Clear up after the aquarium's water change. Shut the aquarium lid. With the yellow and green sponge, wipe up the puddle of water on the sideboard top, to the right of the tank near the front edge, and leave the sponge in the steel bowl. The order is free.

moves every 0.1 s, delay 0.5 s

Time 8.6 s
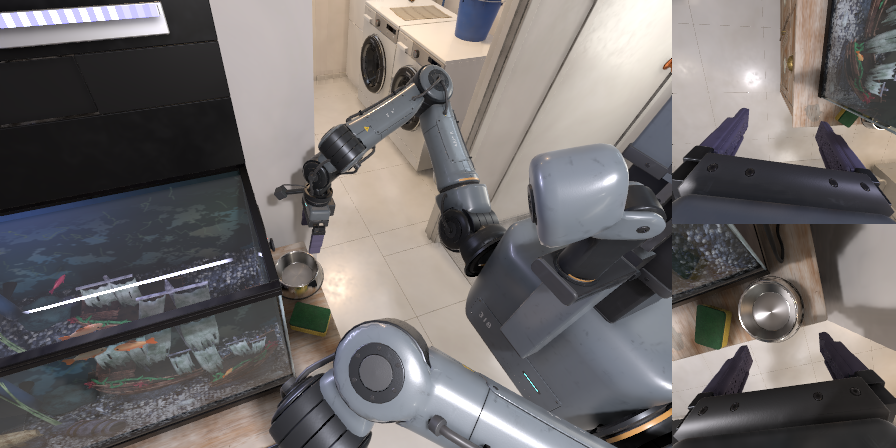C548 R491675395485598491476505597094e561596445 L495637271488599508484490598094e577576242

hold
B500503498
B500512494
B501524488
B501536482
B501545477
B500553472
B499559469
B499563468
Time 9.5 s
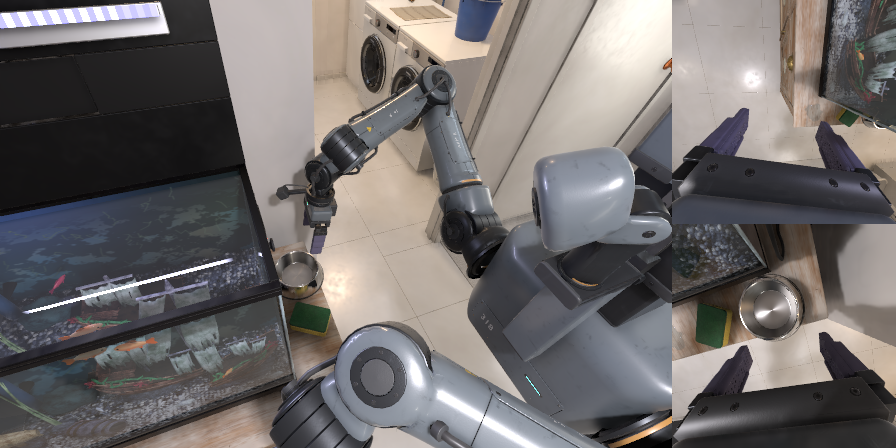C548 R494674393485599491478505597094e565596441 L496637269489599508486490599094e577576238

B499564467
B499562468
B499558470
B499553472
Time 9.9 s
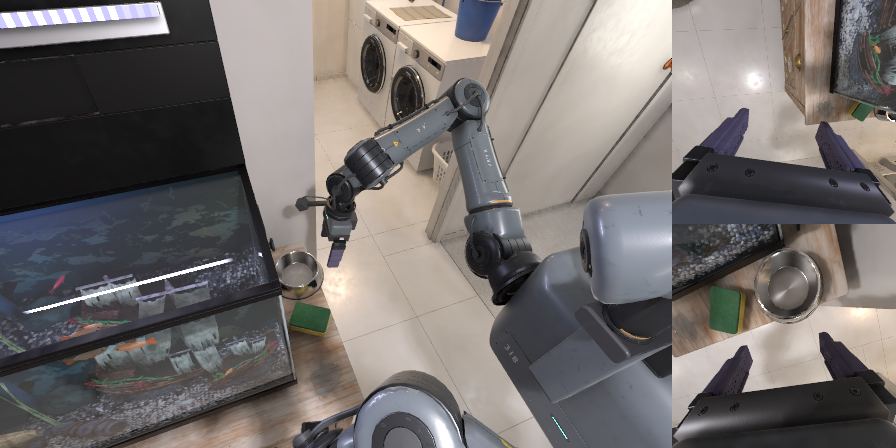C548 R508674381484598492486506599094e583596423 L499637257489599509494490599094e578576220

B499545476
B499536481
B500525487
B500514493
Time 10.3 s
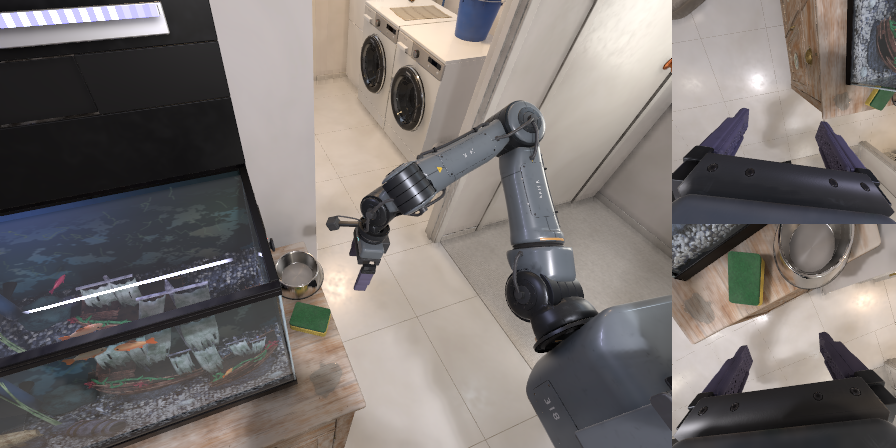C548 R525675365484598494496506600094e603596400 L504637243490599510504490599094e578576198

hold
hold
hold
hold
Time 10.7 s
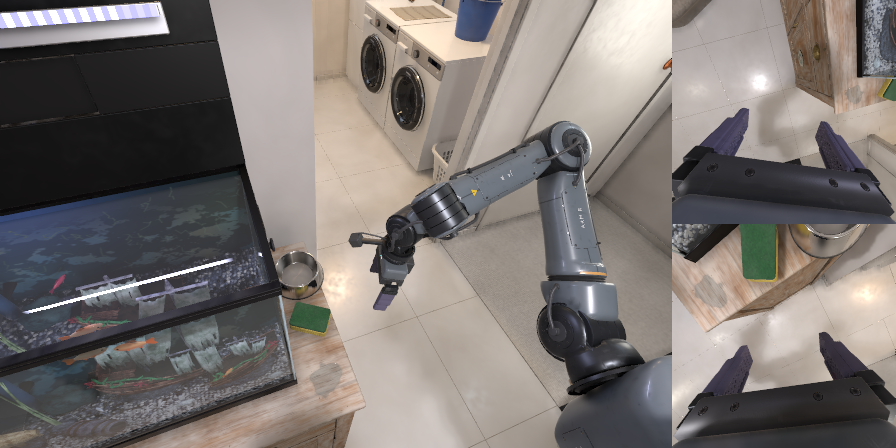C548 R534675354483598495502506600094e614596385 L505637234491599511510490599094e577576185

hold
hold
R492502501501501503500
R482505502502503506500
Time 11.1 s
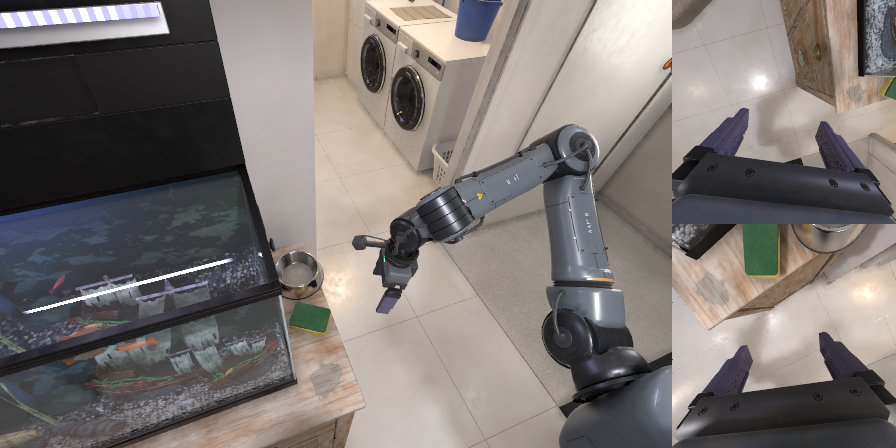C548 R534674354483598495503505600094e615596384 L505637234491599511511490599094e577576184

R468509501502506511500
R456512499503508515500
R449513493505510517500
R448512488505510518500
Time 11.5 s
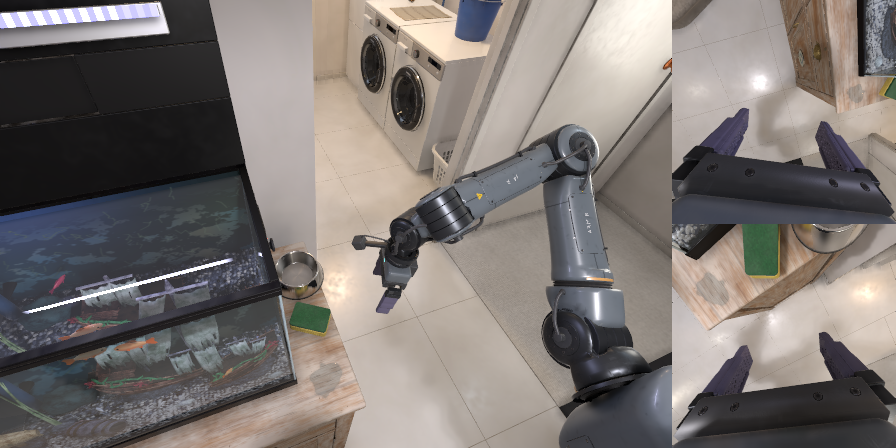C548 R533675354482598496503505600094e614596384 L505637234491599511511490599094e577576184

R457509486503508516500
R470506486502505512500
R483503491502503507500
R492501496
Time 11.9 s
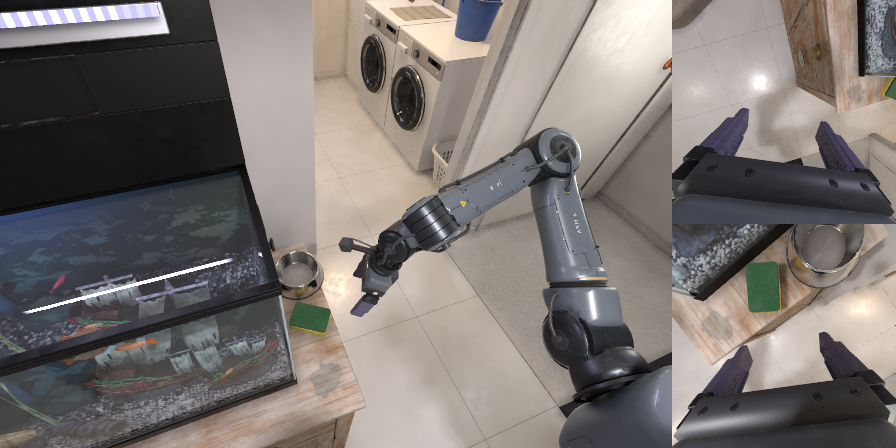C548 R515680354463593504514501599094e605599385 L505637234491599511511490599094e577576184

R497500499500500501500
R499500499500500501500
hold
hold
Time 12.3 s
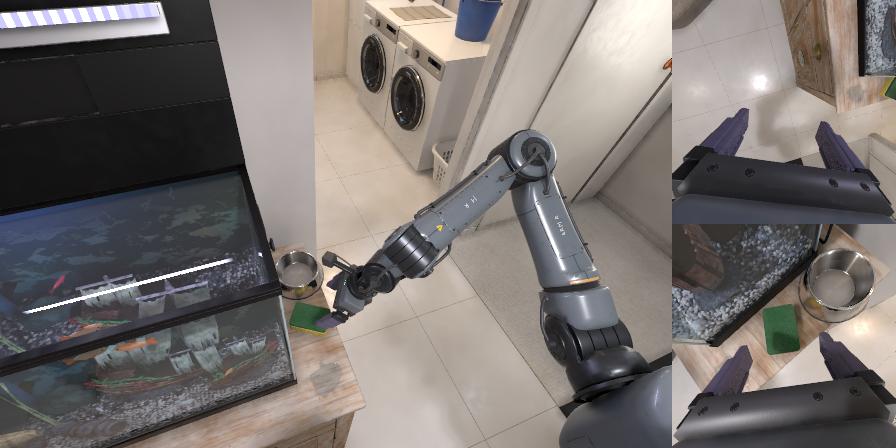C548 R501683349448584512523500597094e593597380 L505637234491599511511490599094e577576184

R497505501
R493512502
R488520502
R483526503
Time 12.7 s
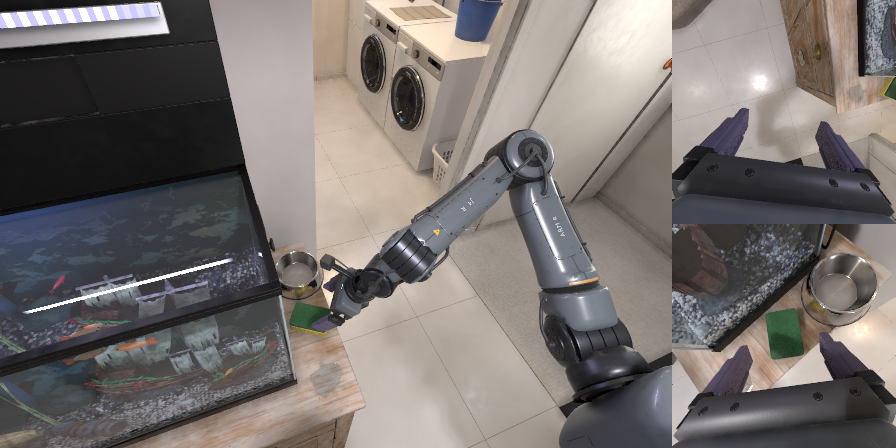C548 R500683348447584513523500597094e592597380 L505637234491599511511490599094e577576184

R482528503
R484526503
R488520503
R493513502
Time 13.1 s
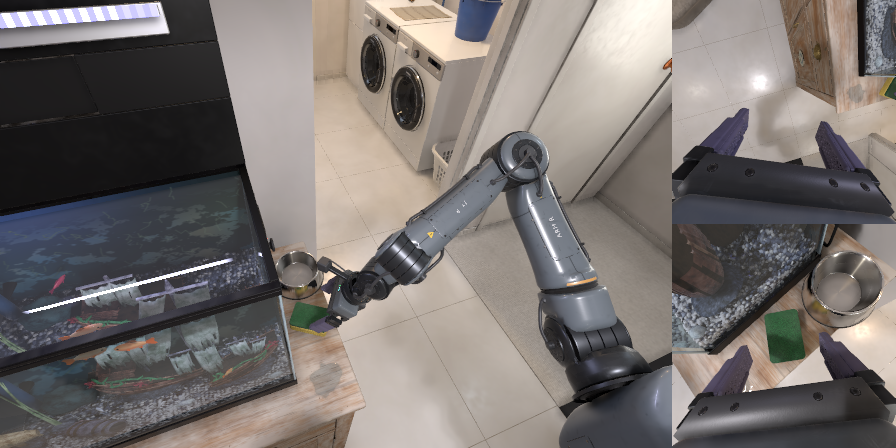C548 R497688349447584513523500597094e588598379 L505637234491599511511490599094e577576184

R496506501
R498502500
hold
hold
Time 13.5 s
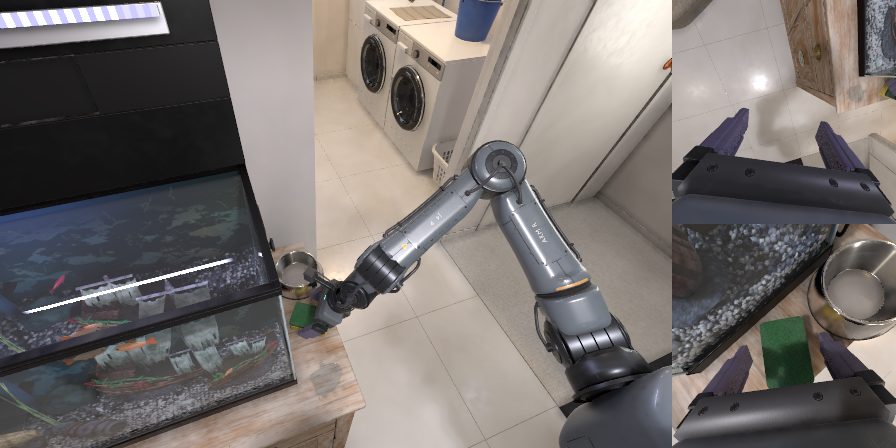C548 R490699350447584513523500597094e580602377 L505637234491599511511490599094e577576184

R500500500500500500460
R500500500500500500460
R500500500500500500460
hold
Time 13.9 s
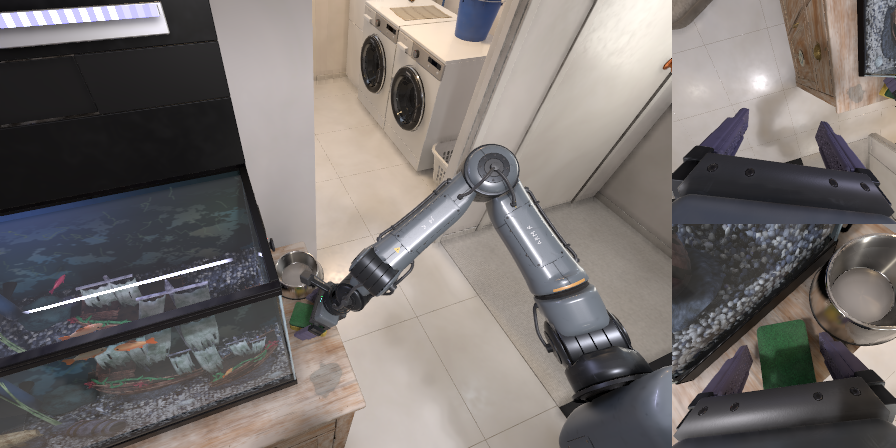C548 R489701351447584513523500597094e578603377 L505637234491599511511490599094e577576184

hold
hold
hold
R500500500500500500468
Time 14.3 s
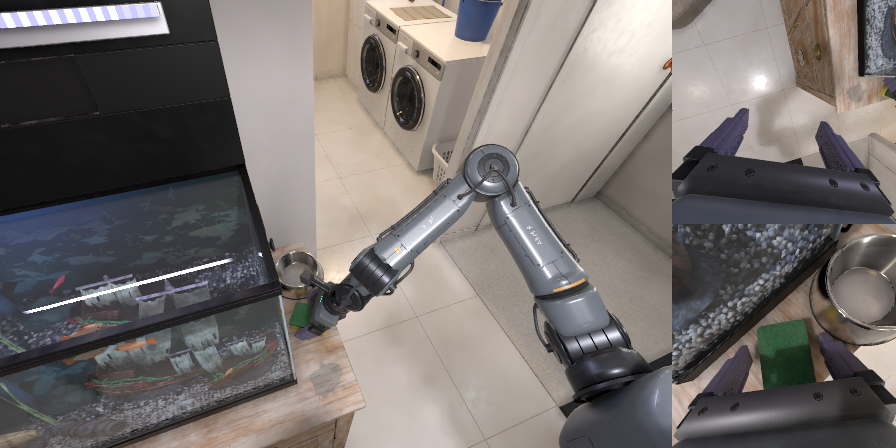C548 R489701350447584513523500597094e578603377 L505637234491599511511490599094e577576184

hold
hold
hold
R500501500500500500493
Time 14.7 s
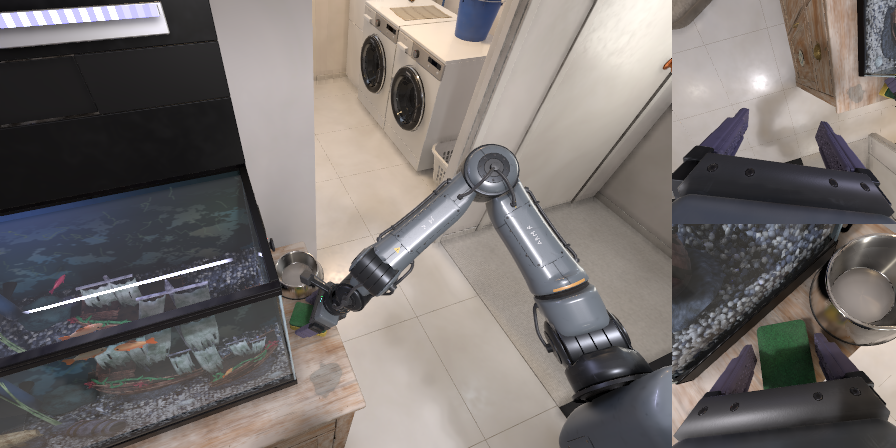C548 R489701351447584513523500597067e578603377 L505637234491599511511490599094e577576184

hold
hold
R501497500
R501493498500499500500
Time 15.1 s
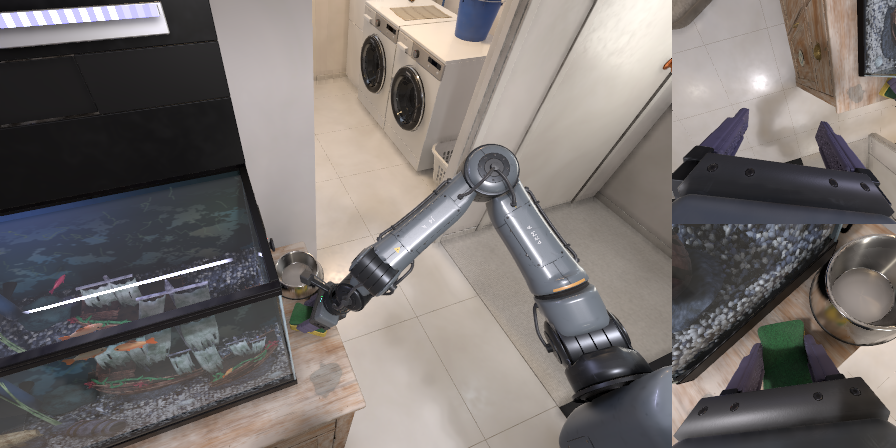C548 R489701351447584513523500597052e578603377 L505637234491599511511490599094e577576184

R502490492500497500500
R504488485500494500500
R507491475500490500500
R510495466500487500500
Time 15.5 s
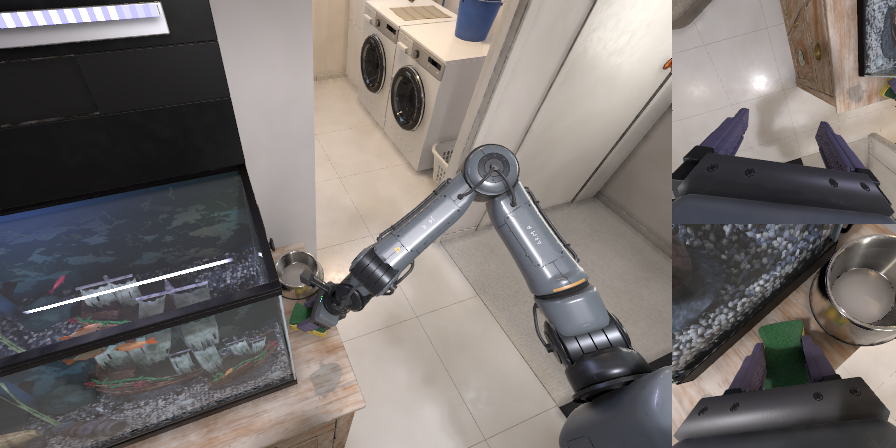C548 R489700350447584513523500597050e579603377 L505637234491599511511490599094e577576184

R512498461500485500500
R513499459500485500500
R513500460500485500500
R512500461499485500500
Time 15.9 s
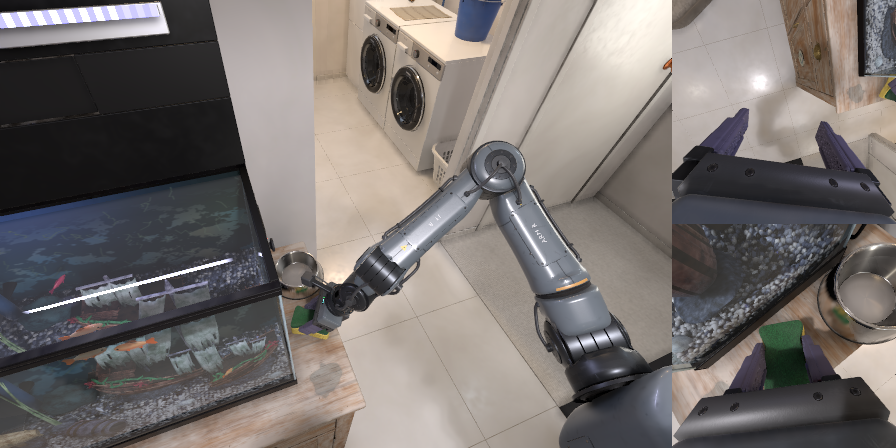C548 R491696344446584508514500599050e581601377 L505637234491599511511490599094e577576184

R511500467499487499500
R508500475500490499500
R504500486500494500500
R502500494
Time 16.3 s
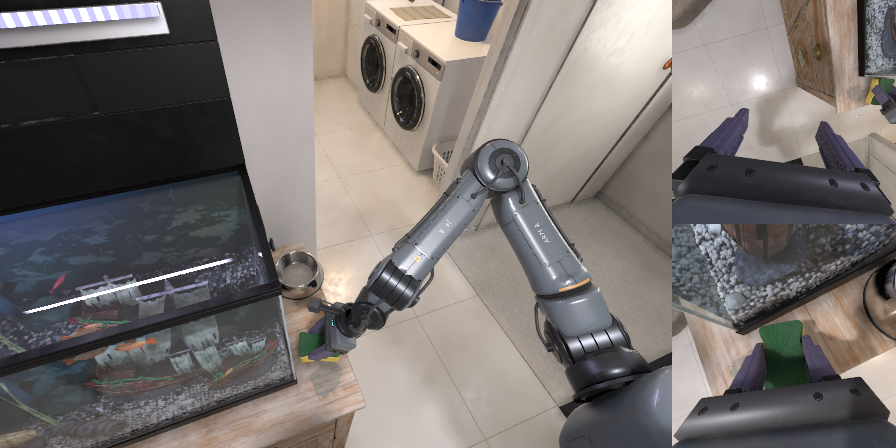C548 R496696326445584496491499600050e579598375 L505637234491599511511490599094e577576184

hold
R500500500
R500500500
hold
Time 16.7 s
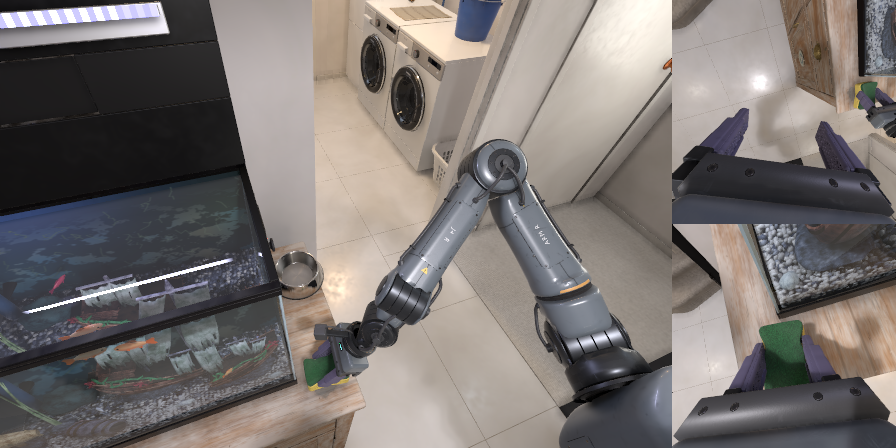C548 R500696315447584487476500597050e577597372 L505637234491599511511490599094e577576184

R500501500
R500504500
R500507500
R500511500
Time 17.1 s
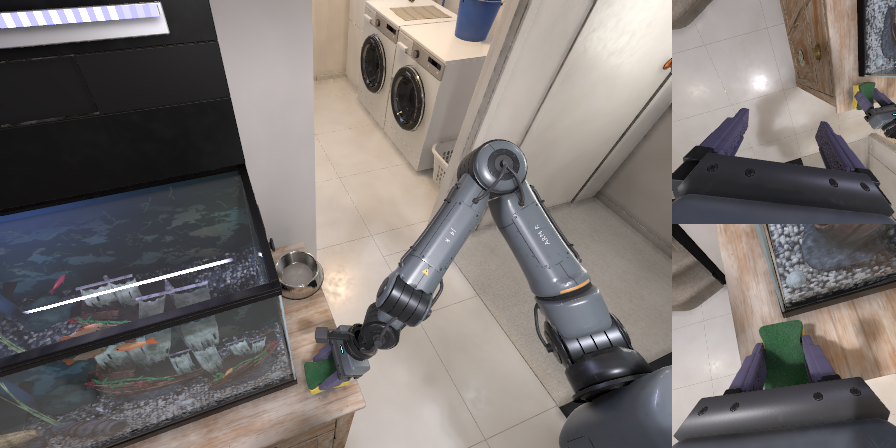C548 R500696314447584487476500597050e577597372 L505637234491599511511490599094e577576184

R500513500
R501510497
R503505494
R505503490500499500496
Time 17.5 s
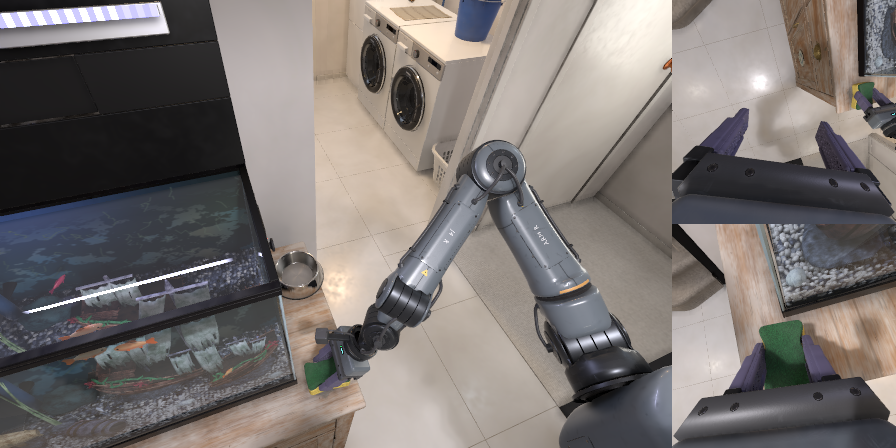C548 R500697314447584487476500597050e576598372 L505637234491599511511490599094e577576184

R505502486500499500509
R502502487
R498502492
R494501500
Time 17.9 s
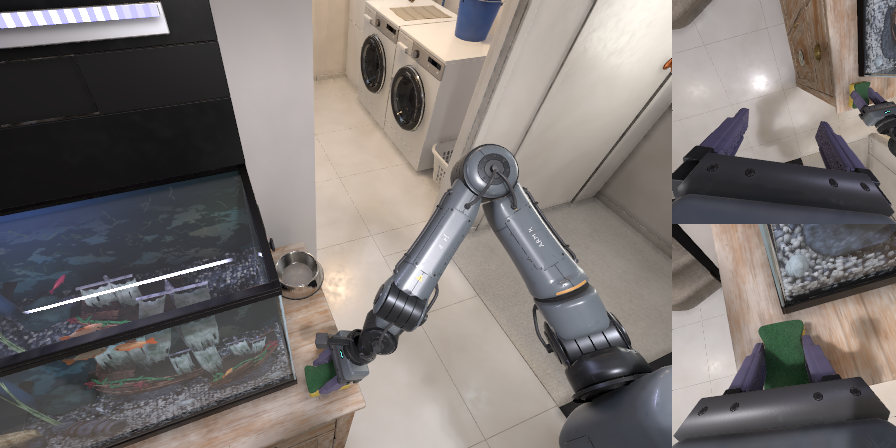C548 R500701313447584487476500597051e574599371 L505637234491599511511490599094e577576184

R490501507
R489501513
R491501516
R494501518
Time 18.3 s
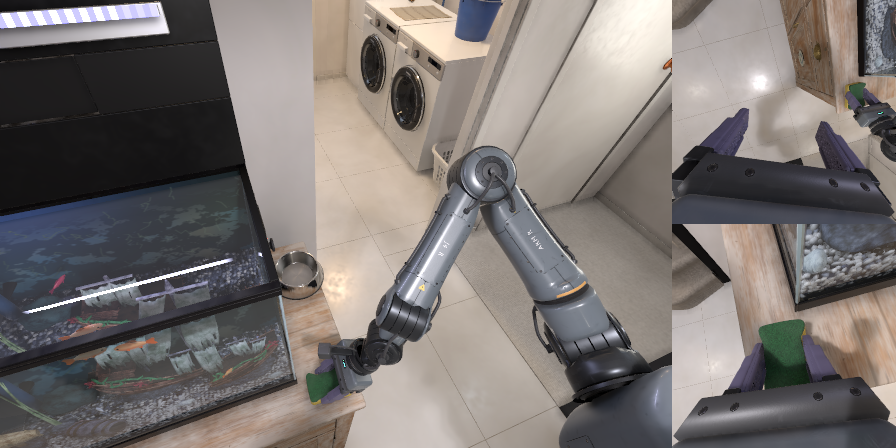C548 R501701309447584487475499597052e571597368 L505637234491599511511490599094e577576184

R498501519
R503501517
R507501513
R511501505
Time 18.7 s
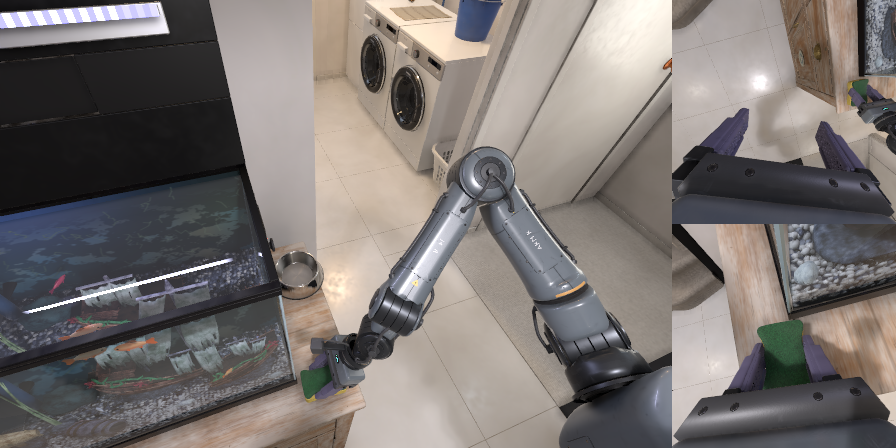C548 R497701313447584486475500597052e572599370 L505637234491599511511490599094e577576184

R513501497
R513502490
R511502486
R509502483
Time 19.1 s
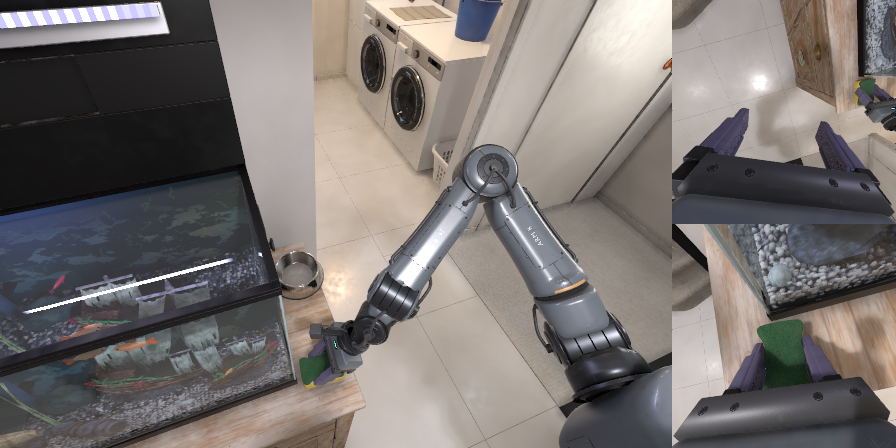C548 R497701320447583486475500597052e577602375 L505637234491599511511490599094e577576184

R506501481
R502501482
R498501486
R495501494
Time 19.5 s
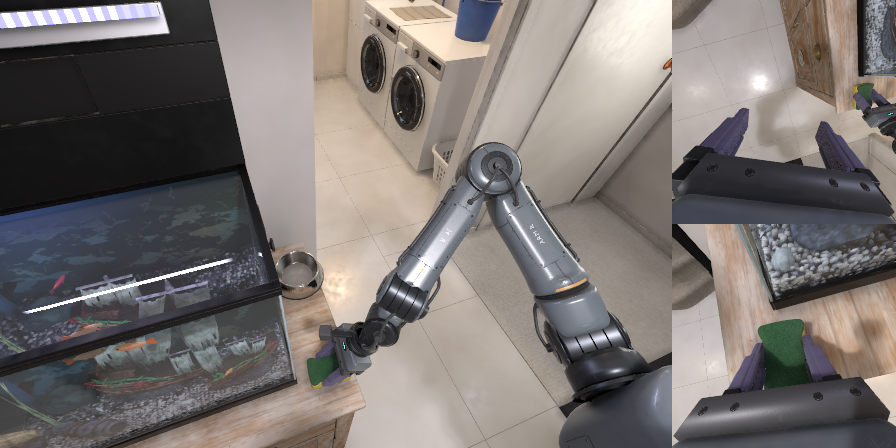C548 R502701316447583487475499597052e577600375 L505637234491599511511490599094e577576184

R494501503
R493501511
R493501516
R493501518
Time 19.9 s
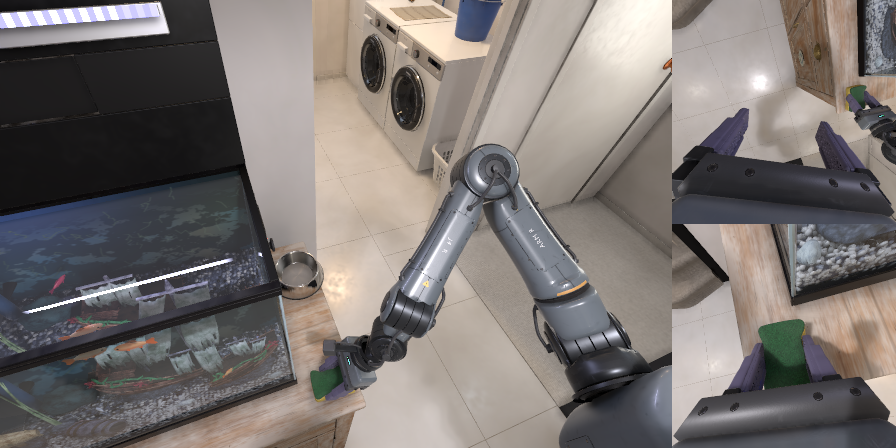C548 R503701310447584487475499597052e572597369 L505637234491599511511490599094e577576184

R493501519
R493499519
R494496520
R496489520500501500500
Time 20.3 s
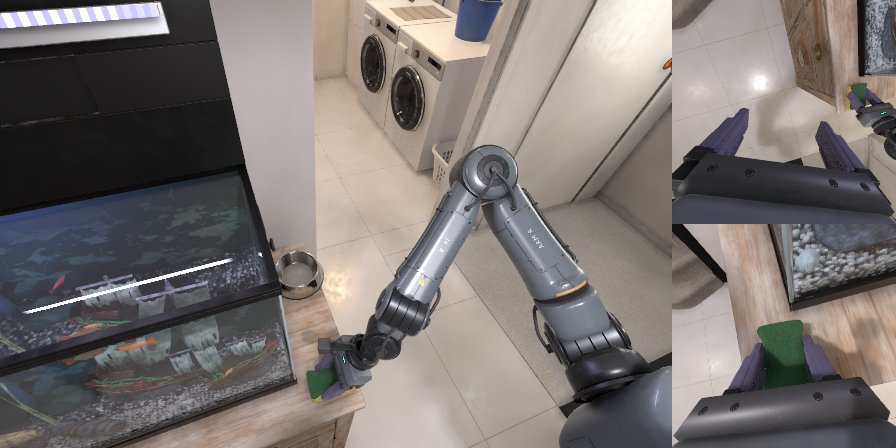C548 R500701313447584486475500597052e574599372 L505637234491599511511490599094e577576184

R497482521
R496478529500502501500
R496477537500503503500
R497479544499503504500
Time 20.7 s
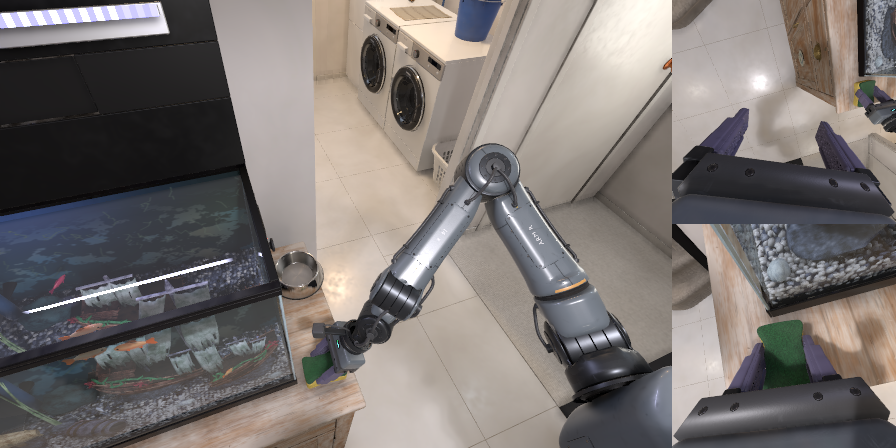C548 R498700321447584486475500597051e578602376 L505637234491599511511490599094e577576184

R496481547499503504500
R497485542500503503500
R497488534500503503500
R498492521
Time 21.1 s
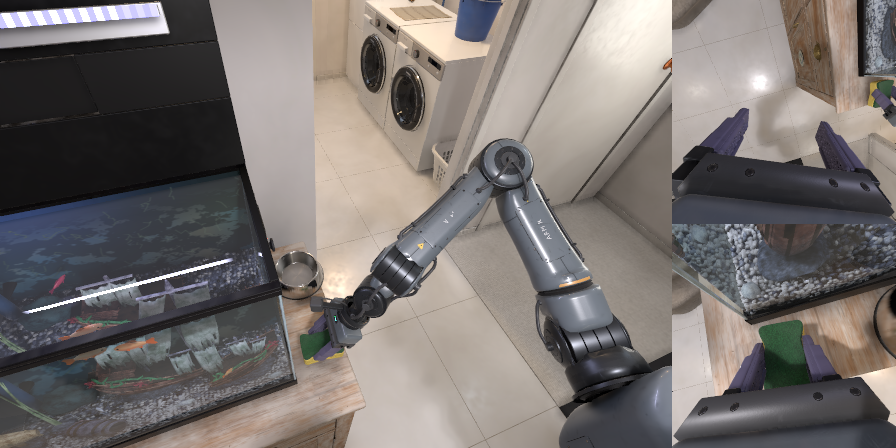C548 R496691334445582487478500597051e590604383 L505637234491599511511490599094e577576184

R499496510500501501500
hold
hold
hold
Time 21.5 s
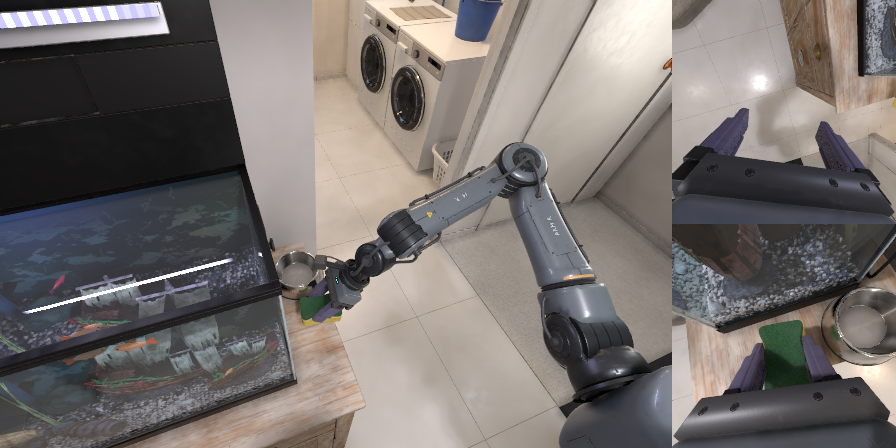C548 R495684352440579489482500598051e603612390 L505637234491599511511490599094e577576184

R496499506500500501500
R491499513499501503500
R484498523499501506500
R478497532499502508500
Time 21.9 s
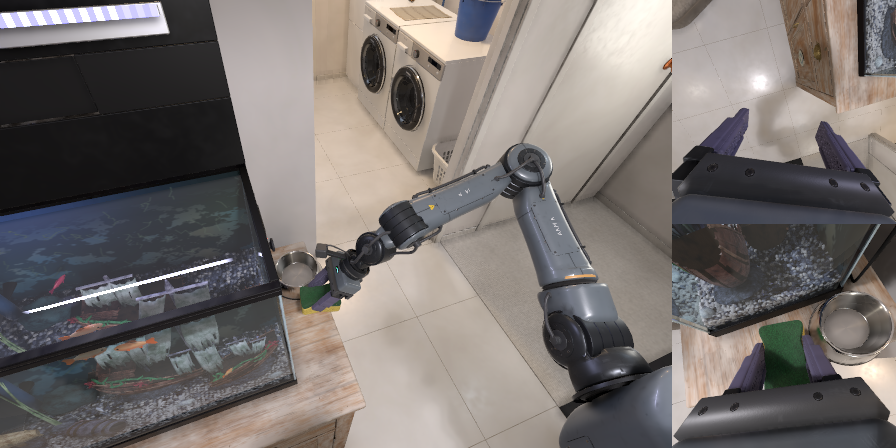C548 R495684355439579489483500598051e604612391 L505637234491599511511490599094e577576184

R474497537498502510500
R473497539498502510500
R476500536499502509500
R480505530499502508500
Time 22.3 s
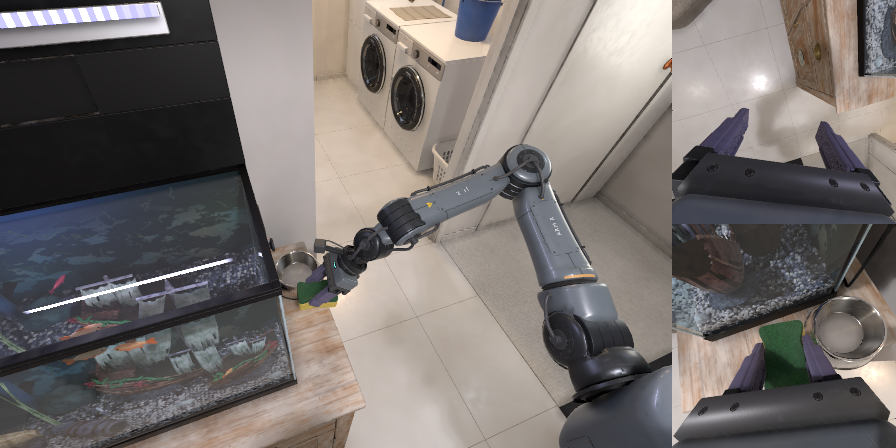C548 R491683361436576489483500599051e605614392 L505637234491599511511490599094e577576184

R487512519499501505500
R493518510500501503500
R497520504
R499520501
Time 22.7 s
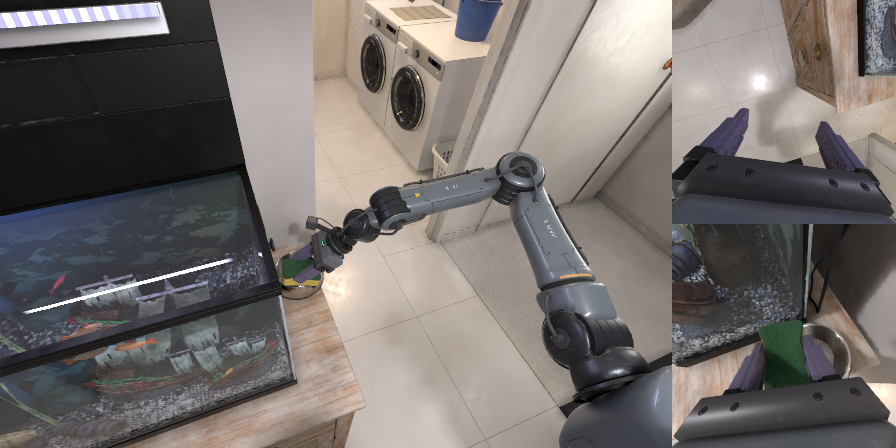C548 R480682377425566489486500599051e605621394 L505637234491599511511490599094e577576184

R500515500
R500510500
R500507500
R500504500500500500520
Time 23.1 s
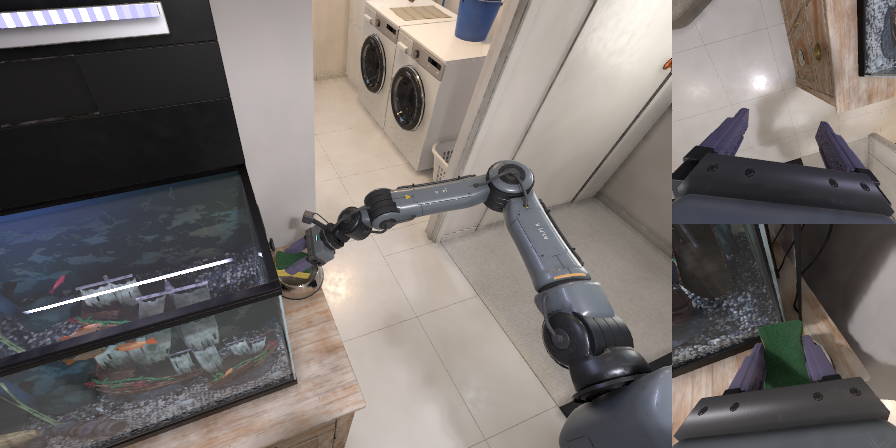C548 R476689383422561490488500599051e604627395 L505637234491599511511490599094e577576184

hold
hold
R500501500500500499500
R500500500
